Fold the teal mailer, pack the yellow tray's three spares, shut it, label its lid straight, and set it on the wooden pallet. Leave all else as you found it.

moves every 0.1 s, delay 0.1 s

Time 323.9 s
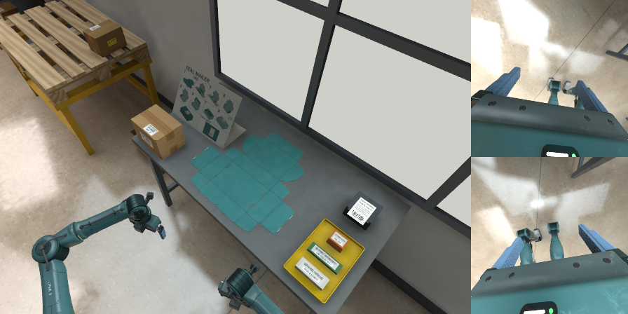C552 R496771310499600499592500460110e548727256 L408783378500600500592500461110e343738342

hold
R500497500 L500497500
R500490500e500491500 L500490500e500491500
R500482500e500482500 L500482500e500482500
R500476500e500477500 L500476500e500477500
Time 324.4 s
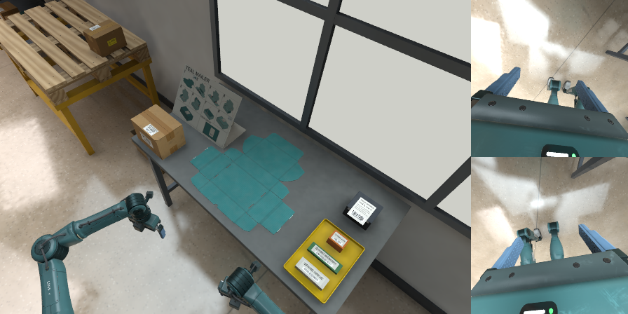C552 R496766310499600499592500460110e548724256 L408779378500600500592500461110e343734342

R500474500e499477500 L500474500e501477500
R500478500e500480500 L500478500e501480500
R500482500e500481500 L500482500e500481500
R500486500e501482500 L500486500e499482500
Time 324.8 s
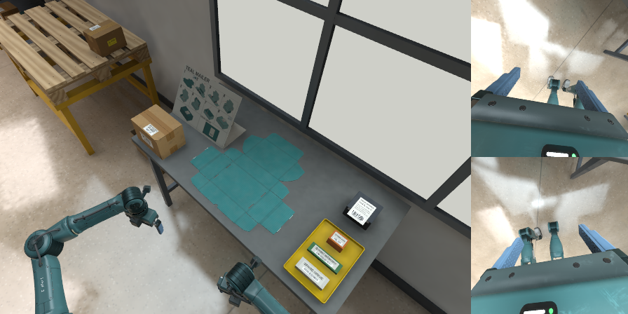C552 R496757310499600499592500460110e548715256 L408769378500600500592500461110e343725342

R500492500e501488500 L500492500e499488500
hold
hold
hold
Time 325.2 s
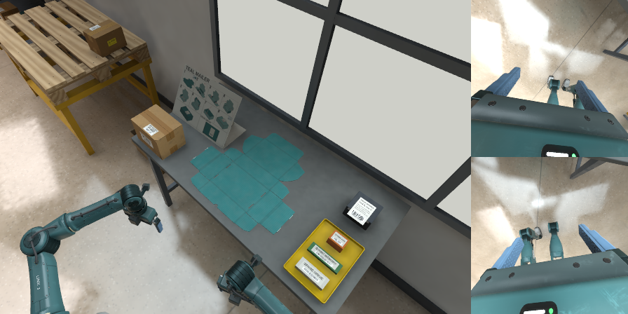C552 R496755310499600499592500460110e548712256 L408768378500600500592500461110e343722342

hold
hold
R499500500
R496501500500501502500
R491502499499503505500
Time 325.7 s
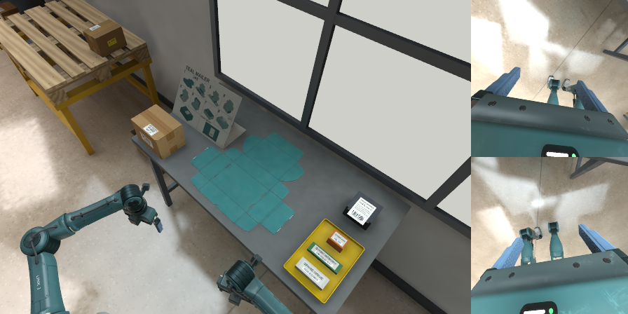C552 R496755310499600499592501460110e548712256 L408767378500600500592500461110e343722342

R486503499499505508500e501501499
R481503498499506511500e501501498
R476502498498508514500e501501498
R471502498496510517500e501503499
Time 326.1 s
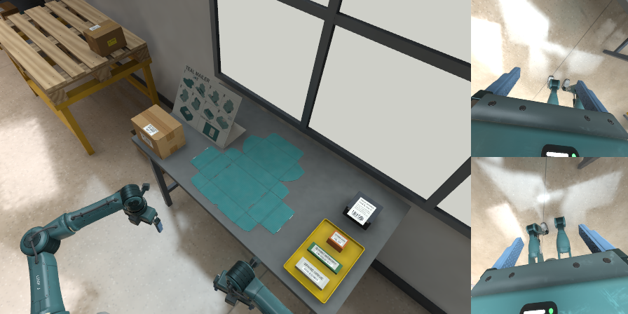C552 R489756309486599498587512453110e548712256 L408767378500600501592500461110e343722342

R467500498495512519500e502504499
R463497498494514521500e502505499
R461492498492517523500e503507498
R460488500489520526500e503507497
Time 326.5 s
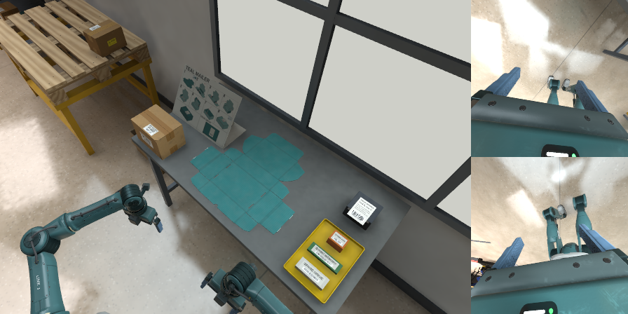C552 R474755308458591496570530436110e549714256 L408767378500600501592500461110e343722342

R459482503486523528500e503506497
R461477506483525529500e503506497
R464473510480527531500e503506496
R469469516477529532500e503507496
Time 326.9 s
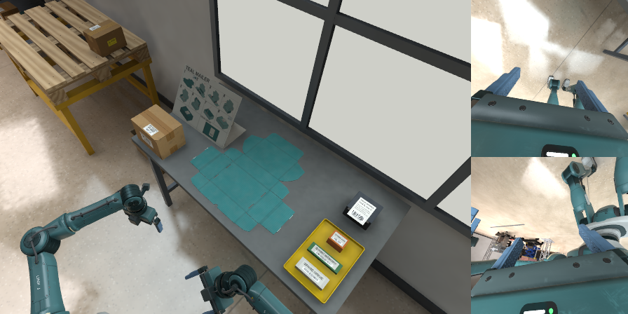C552 R457747310424566499529533410110e550716254 L408767378500600500592500461110e343722342

R477467523473530532500e503508497
R485466529469531533500e503508497
R494467535467532534500e503509497
R504469539466532535500e503509496
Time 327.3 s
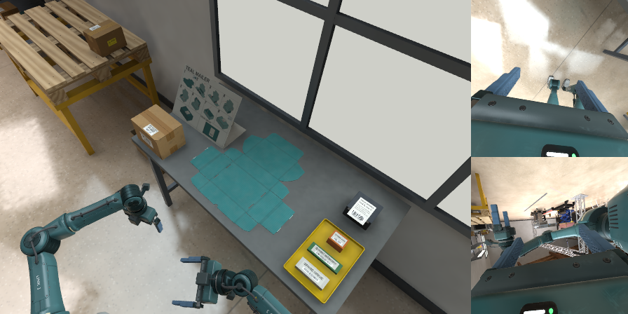C552 R448733321406528520478493403110e551719254 L408767378500600500592500461110e343722342

R513472541466532534500e503506495
R520477542466532533500e502507497
R526482540467531533500e502505497
R531490537467530532500e502504497
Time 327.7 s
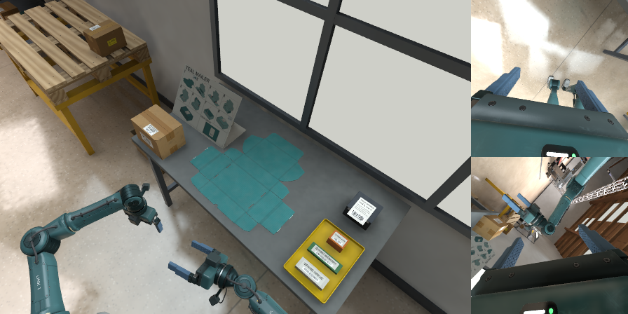C552 R455722338417502556457433440110e552721252 L408767378500600501592500461110e343722342

R535501532467529529500e501501497
R535513524466528527500e501503498
R535522516465528526500e501502498
R533533507464527523500e501501498
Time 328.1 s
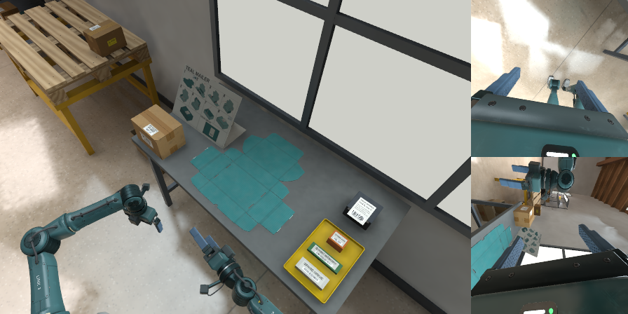C552 R469725351446509584480402498110e552722251 L408767378500600500592500461110e343722342

R530539497464526520500e501501498
R527543487464525517500e501500498
R523545478465523514500e501500498
R518544470465521511500e501498498
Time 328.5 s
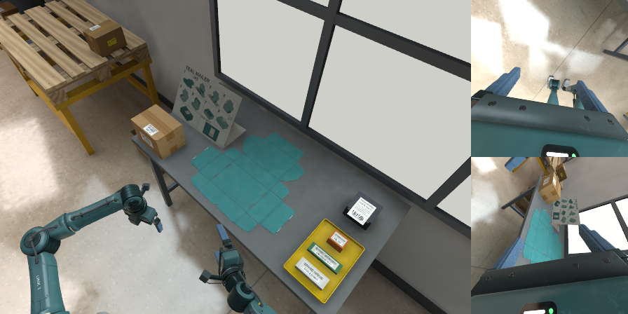C552 R482742348472544585517415550110e553723250 L408767378500600500592500461110e343722342

R514542462466519508500e500498499
R512537457468517506500e500501499
R510532454469516504500e500500500
R508526453471514502500e500499500
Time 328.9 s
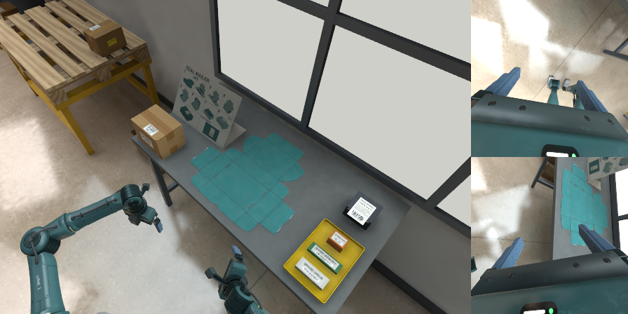C552 R488759331486578561543450575110e553723249 L408767378500600500592500461110e343722342

R507521453473511500500e500500500
R507515455476509499500e499499500
R506511458478508498500e500499500
R505507463481506497500e500500501
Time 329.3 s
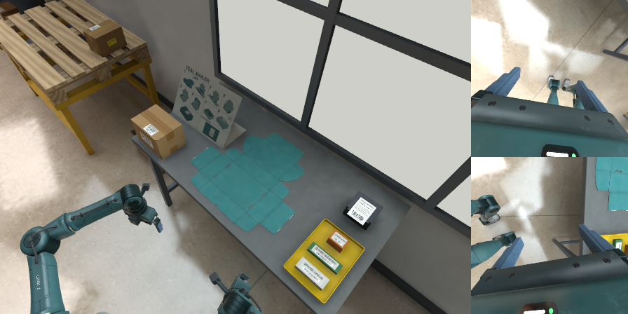C552 R491767311493596529556480580110e553723248 L408767378500600501592500461110e343722342

R505504468484505497500
R504502473486504497500
R504501478489503498500
R503500484492501499500
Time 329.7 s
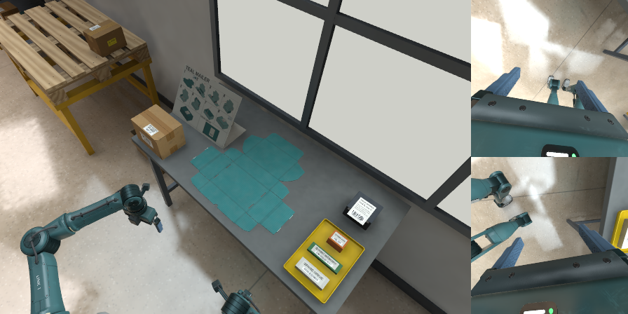C552 R493768297499600506561496579110e553722248 L408767378500600500592500461110e343722342

R502500490495501499500
R501500495
hold
hold
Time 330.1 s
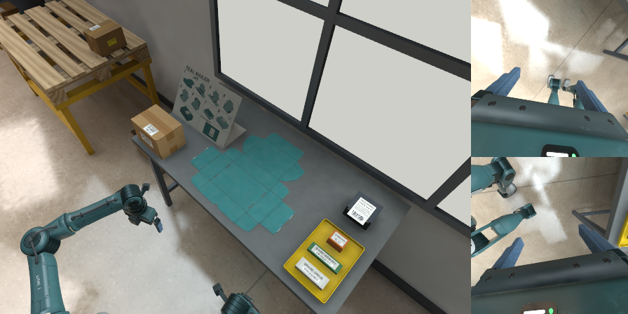C552 R493768293500600500562500578110e553722248 L408767378500600500592500461110e343722342

hold
B501501499
B505504497
B511508495
R499500501499500500500 B517512492
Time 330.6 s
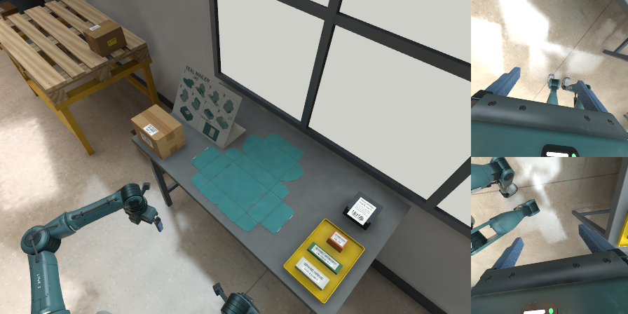C552 R493768295500600501563500578110e553722249 L409767381500600501592500460110e343722345

B523516489
R500500501 B528519486
B533523484
B538526482
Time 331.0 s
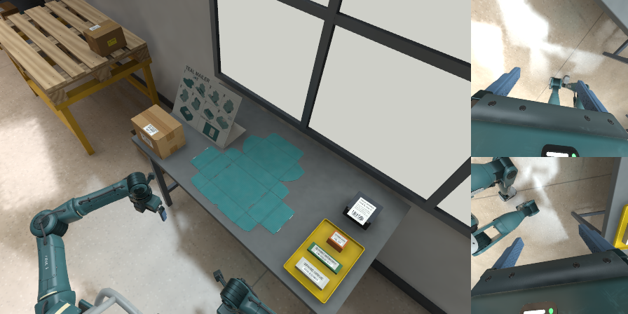C552 R493768306500600500566500575110e550722258 L412767395500600501590500457110e345722362

B542529480
B545531478
B548533476
B551534475
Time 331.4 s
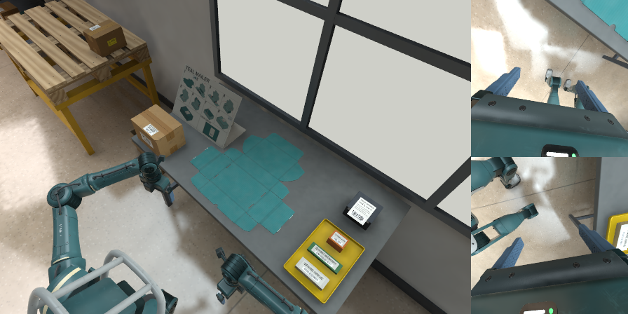C552 R493768324500600500571500571110e547722273 L418767418500600501587500451110e349722389

B554536474
B555537474
B555538473
B555537473
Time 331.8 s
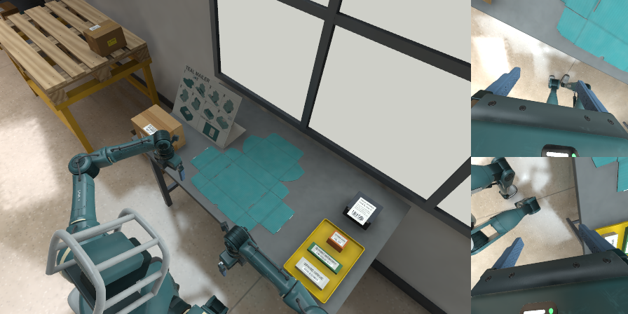C552 R495768347500600500576500565110e545722291 L427767446500600500583500444110e356722422

B555537474
B554536475
B551535475
B548533476
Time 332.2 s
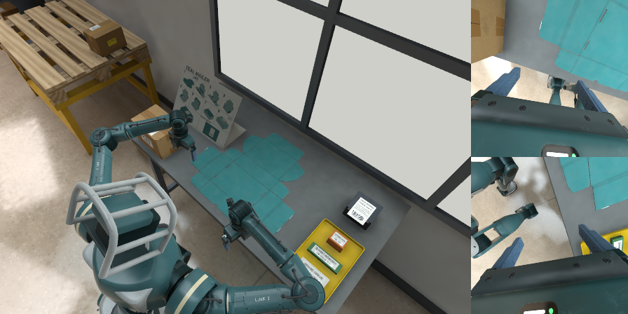C552 R498768368500600500581500559110e544722308 L439767473500600500578500438110e366722454

B546531477
B543529479
B538526482
B533523484
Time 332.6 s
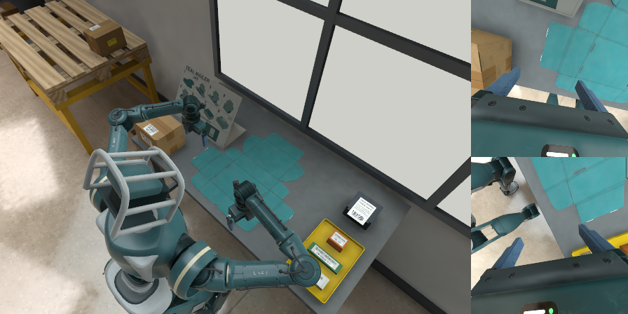C552 R502768385500600500584500554110e544722323 L450767493500600500574500433110e376722480

B528520486
B523516488
B518512491
R500500499 B512508494
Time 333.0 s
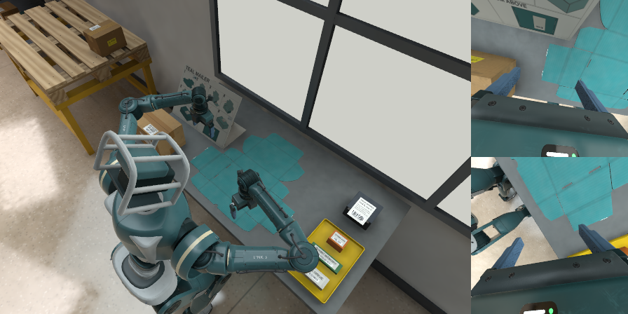C552 R505768394500600500586500550110e545722330 L456767504500600500572500430110e382722493

B506505497
hold
hold
hold
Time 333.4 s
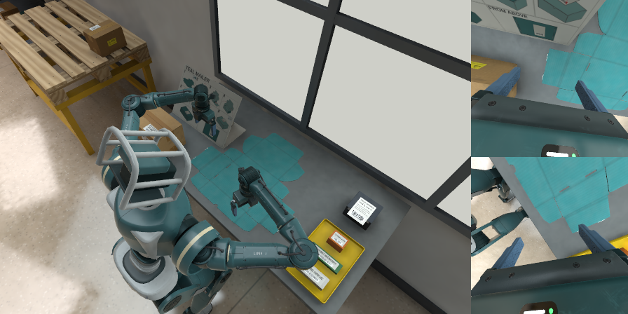C552 R505768396500600500587500550110e545722332 L457767506500600500571500430110e383722495

hold
hold
R488512512500496499493 L511504490500520500500
R475525524501493499484 L522507480500540500500
R467533531501491499500 L527510476500548500500
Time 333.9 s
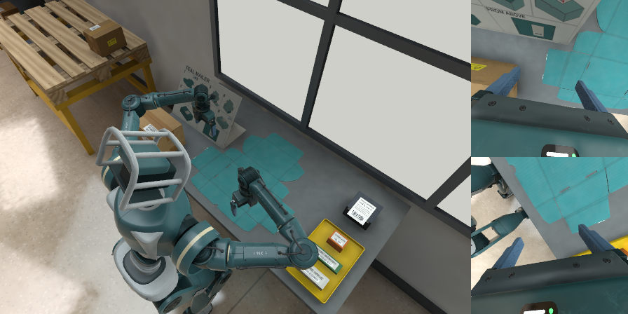C552 R502771399501600500585499553100e545723340 L460768503500600500556500417110e387723496

R465534533502490498489 L526509475500548500500e525501499
R465534533502490498500 L526509475500548500500e526500498
R467532532502490499494 L526509476499548500500e528502497
R471528528501491499500 L526510476499548500500e528504496
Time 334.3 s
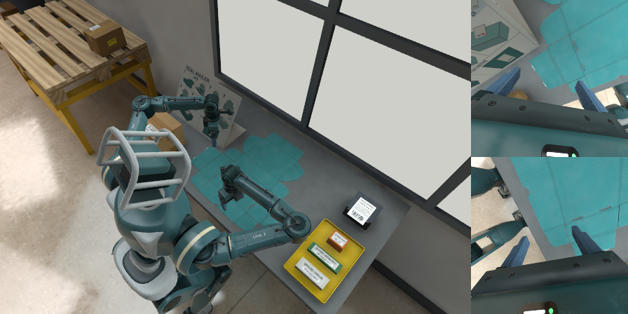C552 R488786412503600502576496565081e541729363 L472772492500600500488500401110e398724495

R477523522501493499500 L526511476500548500500
R487513513 L527512476500548499500
L527514475500548499500
R500500501 L527516475500548500500e529507491
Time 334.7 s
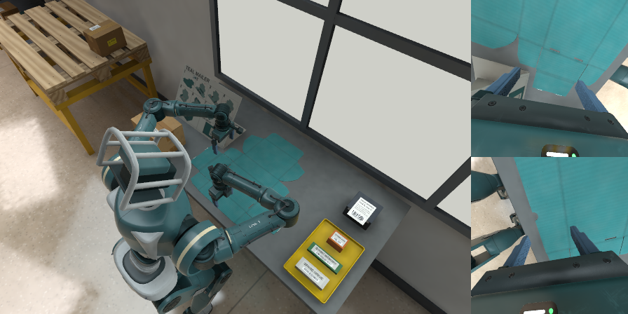C552 R479794420504600503571495571079e537733373 L483777482500600500426500433110e410727492

Re500496500 L526518476500548500500e528505490
L526519476500548499500
L526519476500548499500
L527520476500548500500
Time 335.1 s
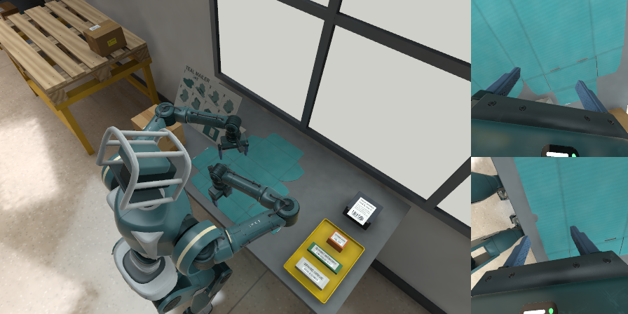C552 R479794420504600504571495570079e537732373 L494785471500600500400500498110e423731488

L527519476499547500500
L523516479499544499500e524506485
L517512484500539499500
L511508490500524499500
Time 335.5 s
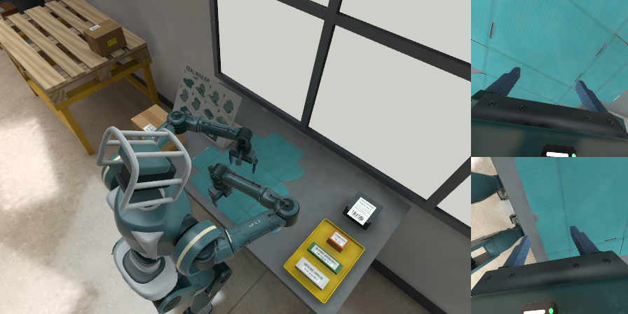C552 R480794420504600504571495570079e537732373 L505793462500600499420500560110e433734481

L507505494
L504502497
hold
hold
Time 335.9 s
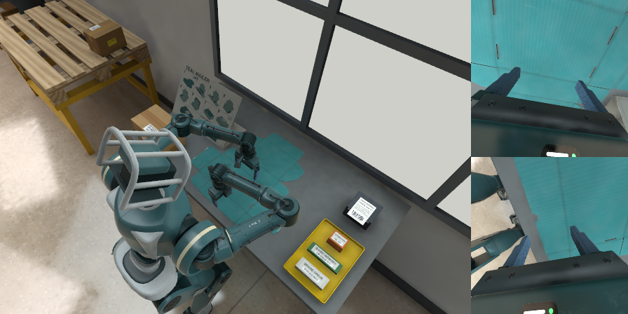C552 R480794420504600504571495570079e537732373 L508794459500600500430500571110e435735479

hold
R502516497 L504516500
R505531494500499500500 L508530499501500500500
R505533496 L507531499
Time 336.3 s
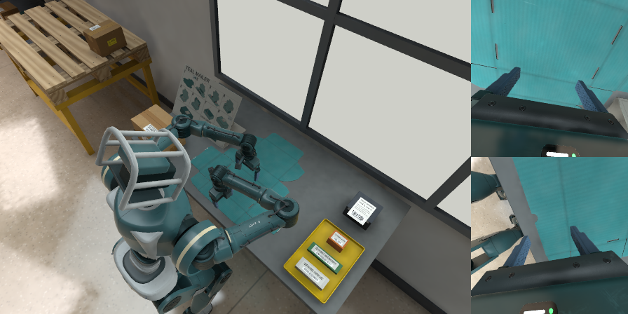C552 R481800419504600503571495571079e538735372 L509801459500600500429500571110e437738478

R502524499 L503521499
R500517500 L500514500
R501514501 L500510500
R502510501 L500509500
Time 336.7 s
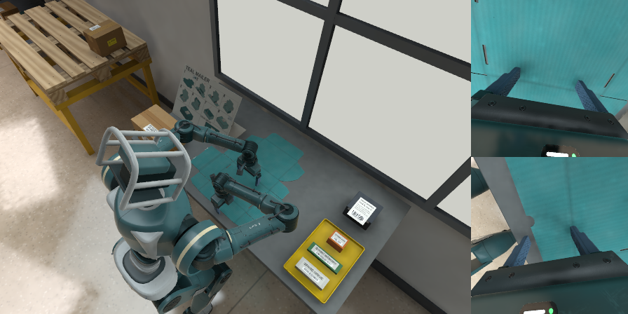C552 R481808419504600503570495571080e538740371 L510808459500600500429500571110e437742477

R502508502 L500510500
R505508505 L499511500
R507508507 L498512499
R509507509 L497512498
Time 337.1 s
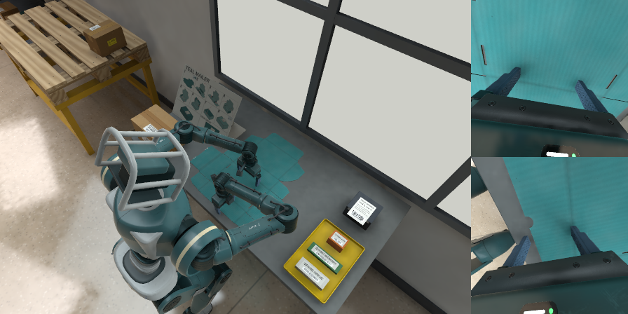C552 R481809419502600501570498571081e538740371 L510808459501600501429500571109e437743477

R511507510 L496512497
R509507509
hold
hold
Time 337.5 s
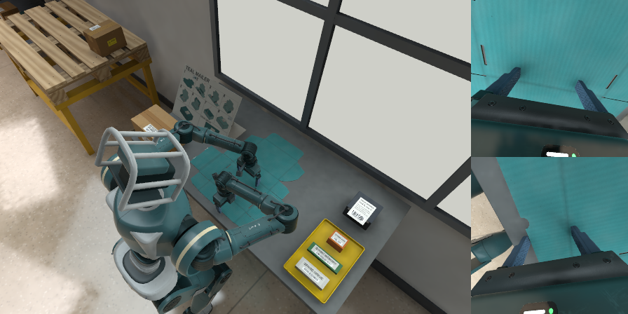C552 R483809420502600501570498571082e538740371 L510808459502600501429500571109e437743477

hold
R507506506
R508506507
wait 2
R507501506508500492500
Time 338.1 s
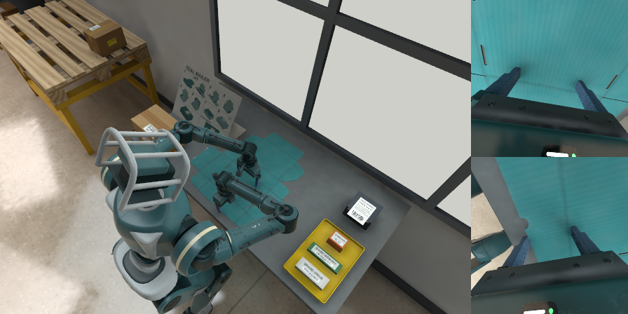C552 R483809421502600501570498571083e538740371 L510808459502600502429500571109e437743477

R506494505514500487500
R505490505517501483500
R505487505518501482507e496487512
R505485505514500486500
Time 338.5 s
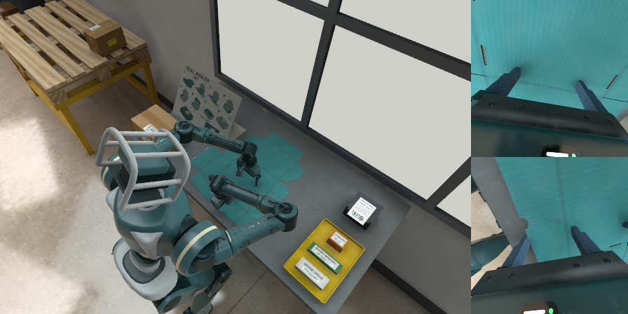C552 R483806421518597518568474569083e537737374 L510808459501600501429500571109e437743477

R506483506509500491500
R507482507 L497512498499500501500
R509481509502501499500
R512481513500501501500
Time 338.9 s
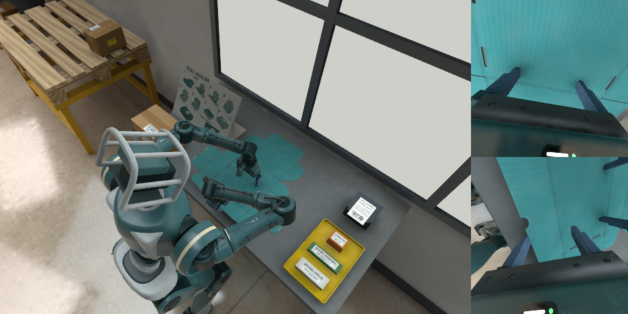C552 R484799421527593527565462566082e536733375 L510808459501600501429500571110e437743477

R515481516499501501490
R512484512498500502488 L498512498
R512485511498500502478 L499512500
R513489512 L500512501
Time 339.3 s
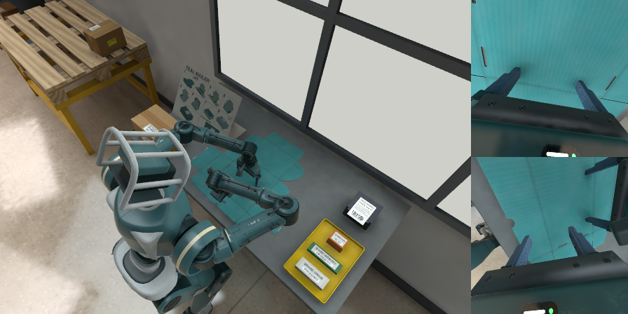C552 R489792427525594525566465566064e538728372 L510808459501600501429500570110e437743477

R514493514500500500483 L501512502
R515498515502500499500
R516504515503500497483
R514511513504500496500
